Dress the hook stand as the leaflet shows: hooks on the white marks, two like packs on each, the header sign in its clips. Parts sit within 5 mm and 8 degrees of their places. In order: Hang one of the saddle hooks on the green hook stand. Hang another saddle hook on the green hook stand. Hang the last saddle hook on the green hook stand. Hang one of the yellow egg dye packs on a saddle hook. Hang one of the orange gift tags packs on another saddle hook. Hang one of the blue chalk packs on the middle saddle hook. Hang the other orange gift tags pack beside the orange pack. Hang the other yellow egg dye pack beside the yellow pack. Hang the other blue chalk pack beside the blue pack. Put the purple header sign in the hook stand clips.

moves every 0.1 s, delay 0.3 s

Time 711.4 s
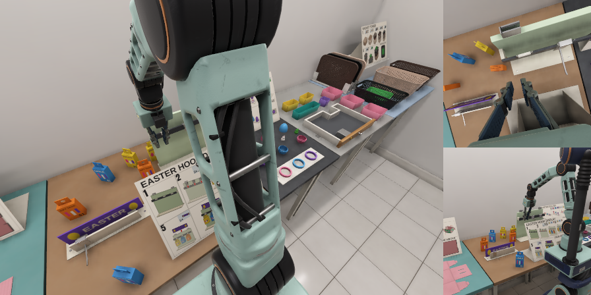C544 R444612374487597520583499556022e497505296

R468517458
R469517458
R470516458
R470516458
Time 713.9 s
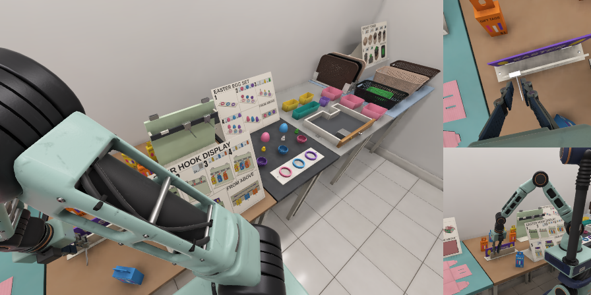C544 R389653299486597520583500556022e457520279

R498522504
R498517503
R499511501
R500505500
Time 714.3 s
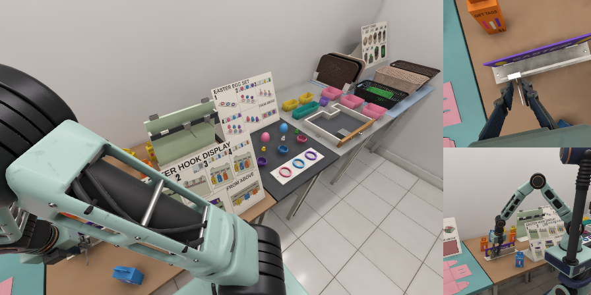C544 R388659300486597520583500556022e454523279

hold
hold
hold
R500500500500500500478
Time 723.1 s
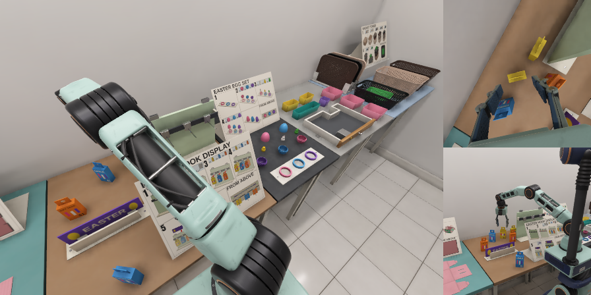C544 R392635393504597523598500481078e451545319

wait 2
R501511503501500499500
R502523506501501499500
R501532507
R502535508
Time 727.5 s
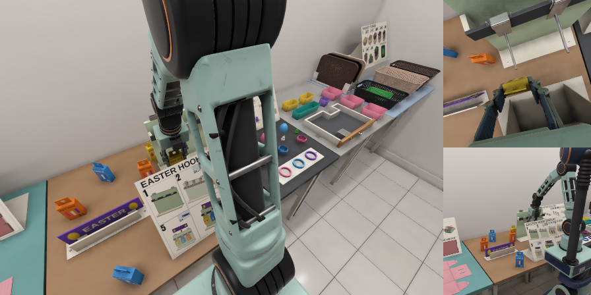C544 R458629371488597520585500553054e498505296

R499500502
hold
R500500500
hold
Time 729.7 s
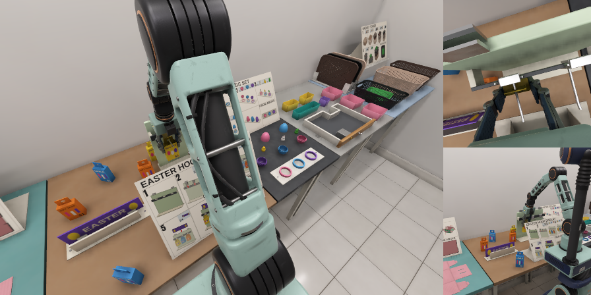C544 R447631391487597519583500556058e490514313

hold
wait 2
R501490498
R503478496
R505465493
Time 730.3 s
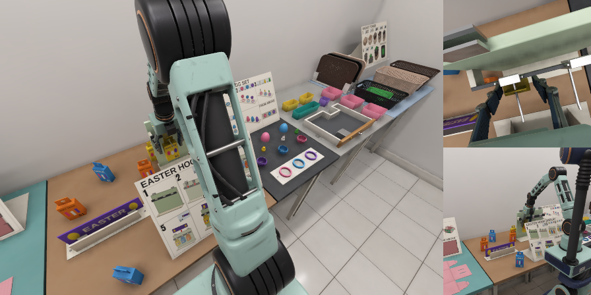C544 R447631391487597519583500556077e490514313

R504457491
R496459485
R488467478500501499500
R480485469500503499500
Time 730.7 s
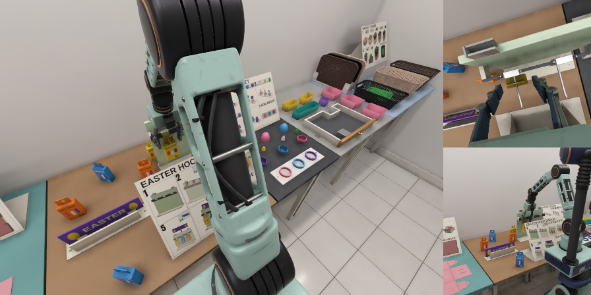C544 R448620389487597520583500556077e493510308

R475503464499504500500
R471517471500505500500
R468526481500505500500
R466532493499505500500
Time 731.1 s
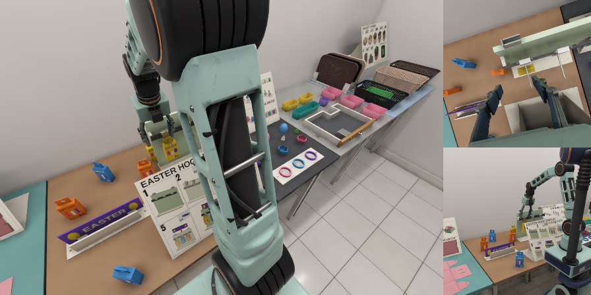C544 R442609378488597521585499553077e496506298

R466533504500505500500
R470534510500504500500
R476533511500504500500
R487525509
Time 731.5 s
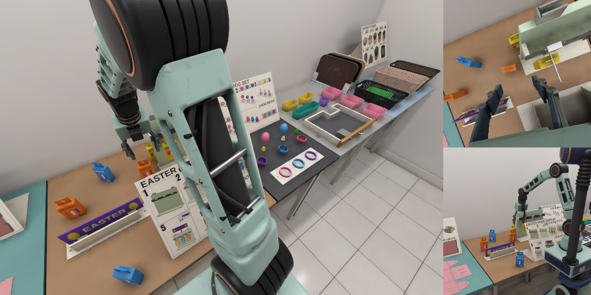C544 R428621371490597521589499546077e488508299

R495515505
R500507502
R500504501500500501500
R500502500
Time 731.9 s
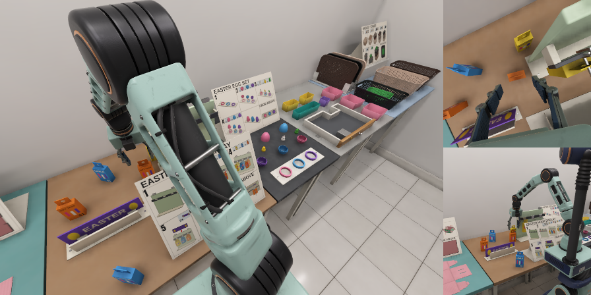C544 R419633375492597521591498542077e476516307

R500501500
R500500500
hold
hold
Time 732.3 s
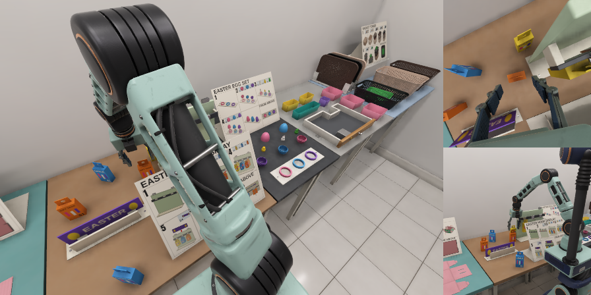C544 R419635375491597521591499542077e475517308

R499511502
R498523505501500501500
R497533507
R497536507
R497530507500500500500
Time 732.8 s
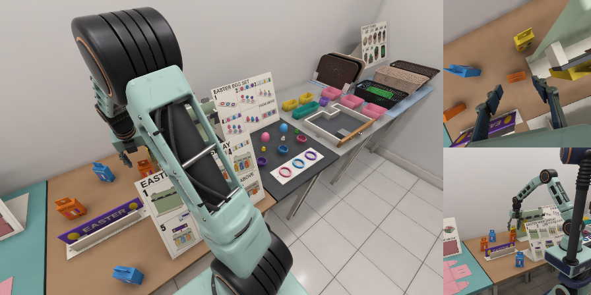C544 R419638376491597522591499542077e474518309

R498520505
R500510502
R500503500
hold
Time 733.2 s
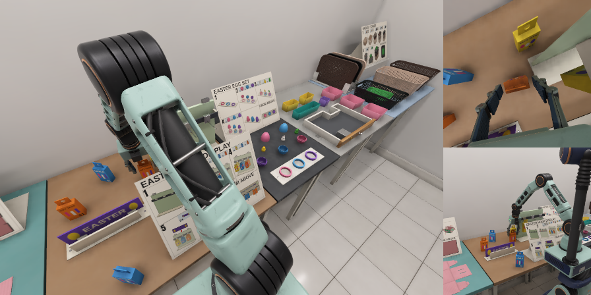C544 R417652379490597522591499542077e469525315

hold
R500500500500500500472
hold
hold
hold
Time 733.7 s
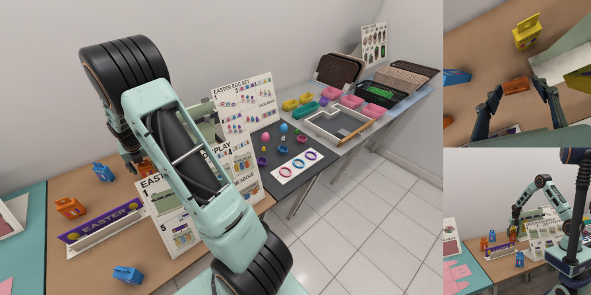C544 R417653379490597522591500542077e468526316

hold
hold
hold
R500500500500500500494
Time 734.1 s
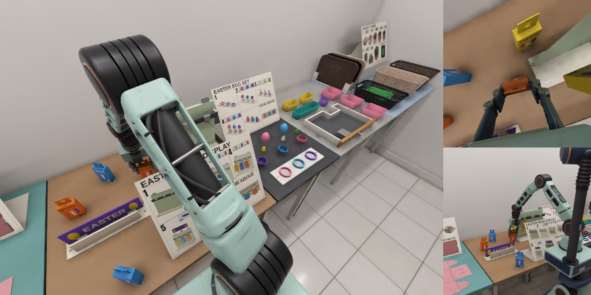C544 R417653379490597522591500542055e468526316

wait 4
R500488499
R501476497
R504466488500499500500
R509463478500498500500
R518465473500498500500
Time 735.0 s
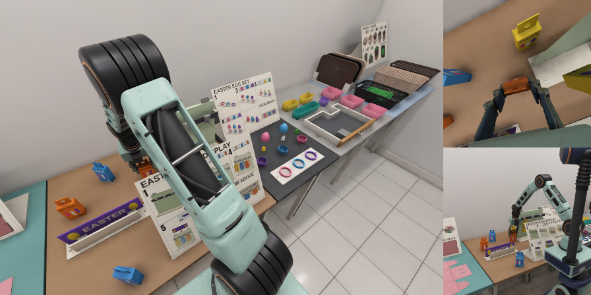C544 R417652379490597522591500542054e468525315

R528470474499498499500
R537478480499498499500
R543485486499498499500
R548490493499498499500
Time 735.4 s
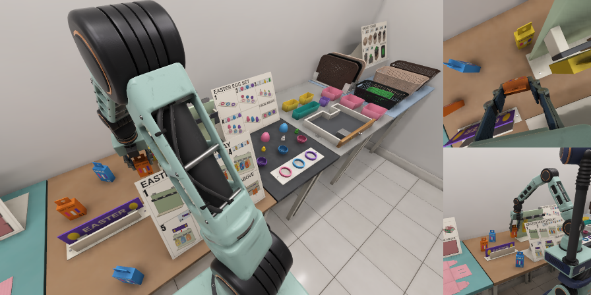C544 R422636371489597523590500544054e477515305

R549494499499498499500
R549497504
R549499509500498500500
R548500513500498500500
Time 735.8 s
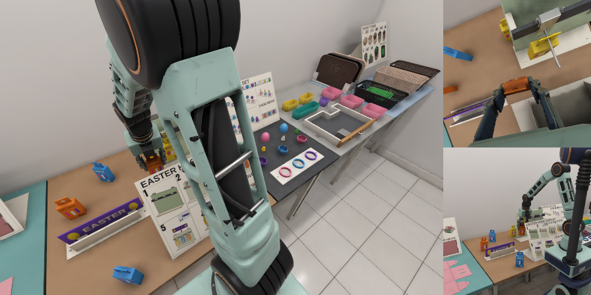C544 R440628364489597522588500547054e492506296

R547501516500498499500
R546502520
R545502522500499499500
R544502526500498500500
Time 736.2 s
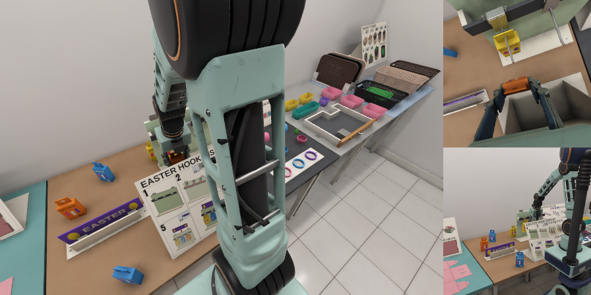C544 R462628368488597521587500550054e501504294

R541502529500498500500
R539502532500498499500
R535501535
R528500538501498500500
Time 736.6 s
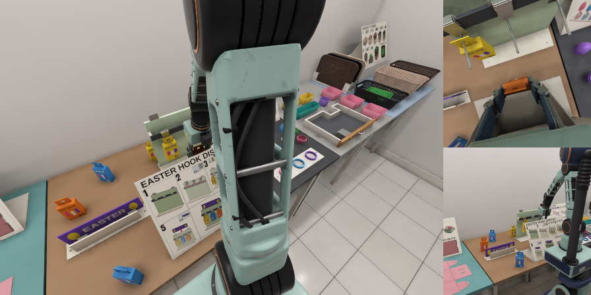C544 R482628377487597520585500552054e506504298

R520499539501498500500
R510499529
R501500517
R497499508
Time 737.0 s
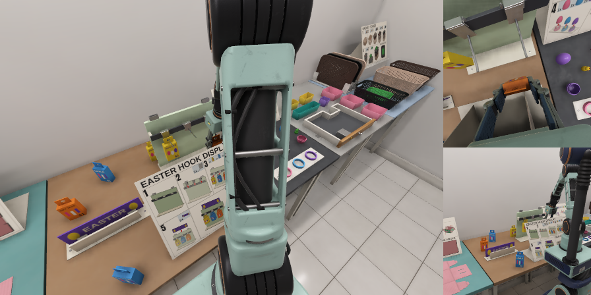C544 R497629393487597519584500555054e509508309

R498499504
R500500502
R500500501
hold
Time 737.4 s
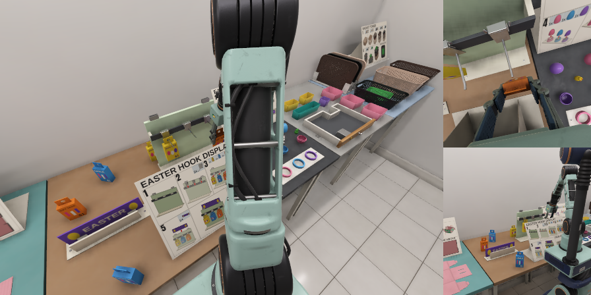C544 R499629402487597520583500556054e509511316

hold
hold
R495501506
R490502514
R487503519
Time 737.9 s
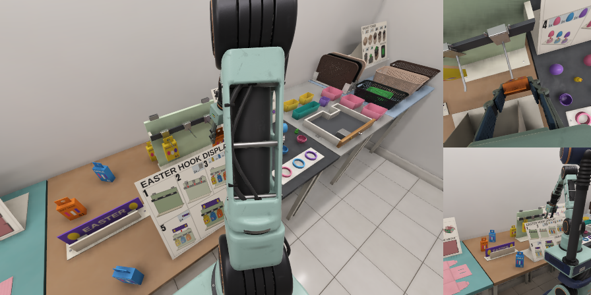C544 R499629402487597520583500555054e509511316

R486502520501500501500
R485502522
R485502523
R487503519
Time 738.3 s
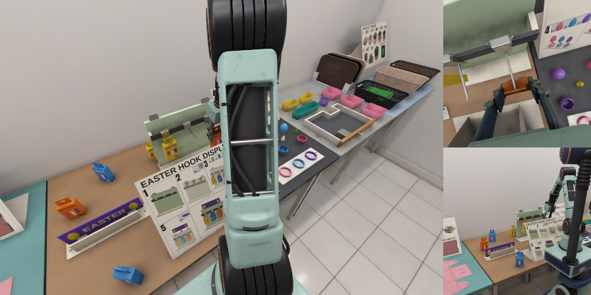C544 R495629407487597520583500555054e507514320

R491503513
R495502507
hold
hold
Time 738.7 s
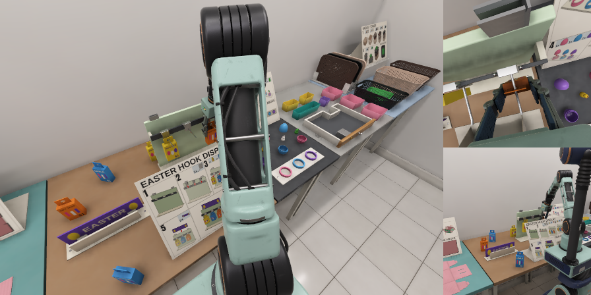C544 R489630417487597520583500556054e505519327

hold
R500500500500500500524
hold
hold
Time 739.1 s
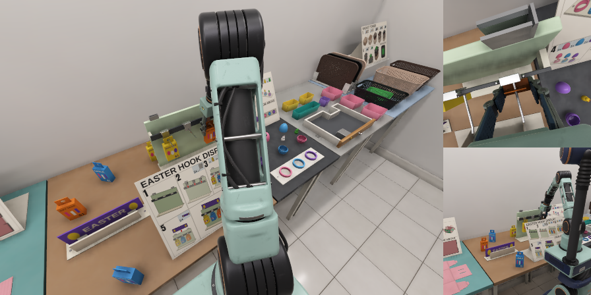C544 R488631419487597521583500555054e504520328

hold
hold
hold
hold
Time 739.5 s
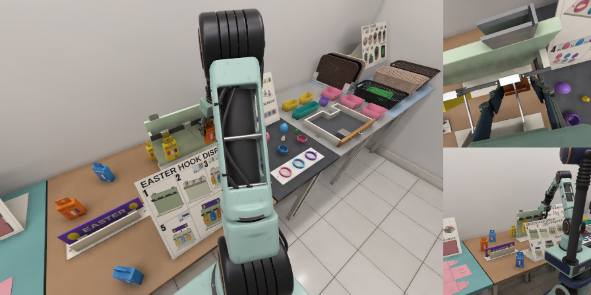C544 R488631419486597521583500555074e504520328

hold
R502487497
R504473495
R506459492
R503454489
R490457482
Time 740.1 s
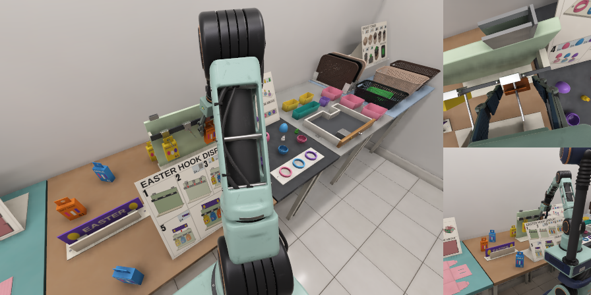C544 R488629418486597521583500556078e504519327

R474466476500502500500
R462477473500506500500
R457485472500509500500
R455491473500509500500
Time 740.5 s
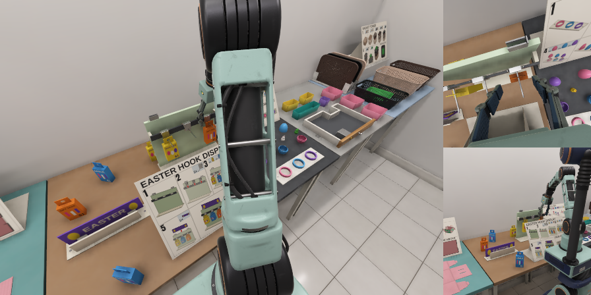C544 R488610413486597521583500555078e505512316

R453494474500509500500
R452497475501510500500
R452499475501510500500
R451501476500510501500
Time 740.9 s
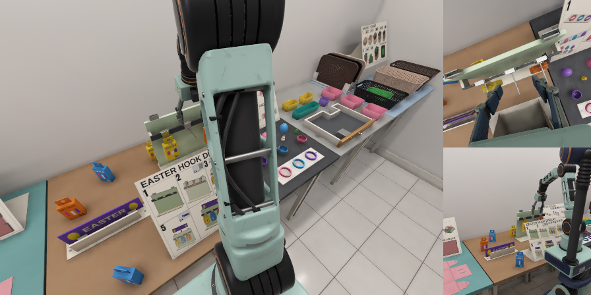C544 R470603401489597524589499545078e501507304

R452503478500510501500
R451504478501510500500
R451505479501510500500
R450508480501510501500
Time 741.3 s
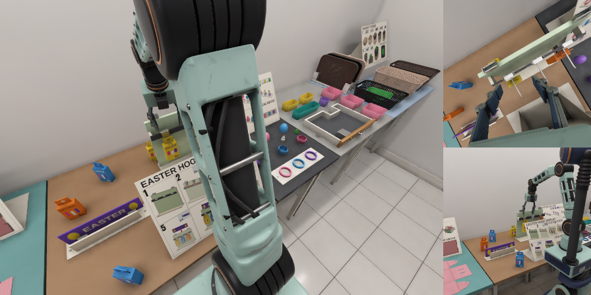C544 R448602390492596527595499531078e495506299

R450509482501510501500
R450510482501510501500
R449512483501509501500
R450514485501509501500
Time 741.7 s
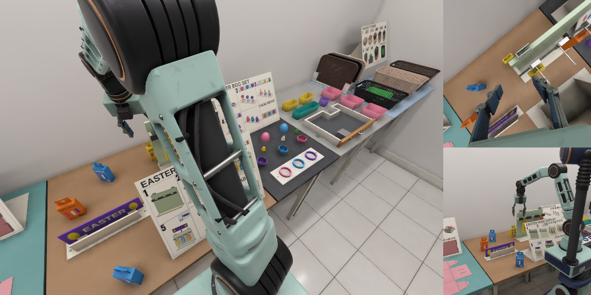C544 R427604380497596529599499516078e484509299

R451515486501510501500
R451518488501510501500
R451520490501509501500
R452523492501507501500
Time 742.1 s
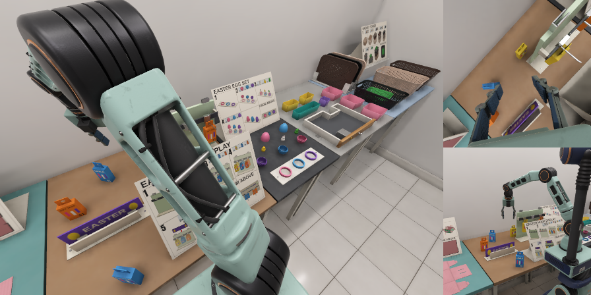C544 R404609373501595531600499501078e469517299

R454526494501504500500
R460532498
R469536502
R483529504
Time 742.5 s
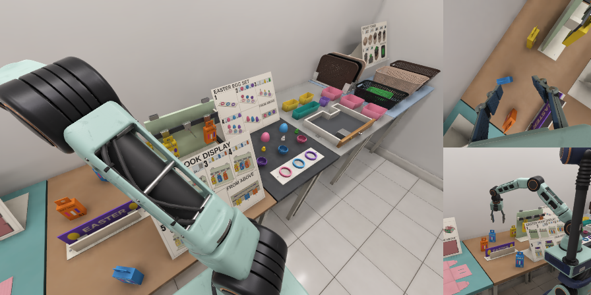C544 R383618368505595532599499487078e452532301

R494518505
R500508504
R501505503
R500503501500500501500
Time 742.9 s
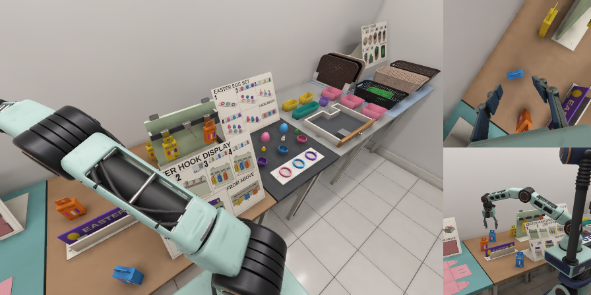C544 R369632368506595532599498485078e440549304

hold
hold
R501511505
R501524509500501501500
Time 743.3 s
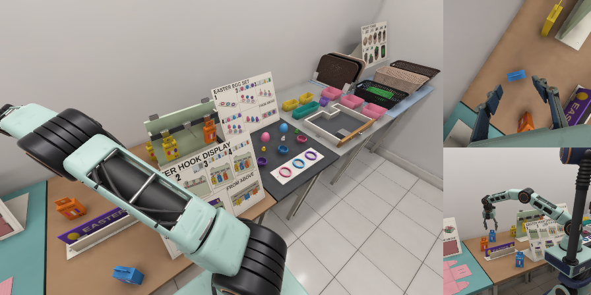C544 R369635369505595532599500485078e440550305

R502535512
R502536512
R502531510
R501521507
